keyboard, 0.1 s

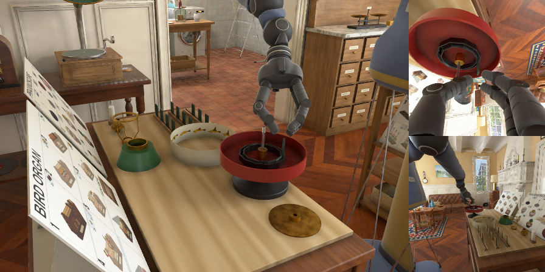R 188 322 757, -2 73 -69, 99 -6 -10, 17, tips 0 -21 177, 15 19 178, -15 19 178. Camera 493, 0 42 91, 100 0 0

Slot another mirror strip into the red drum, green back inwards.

> a10 f2 w20 q1
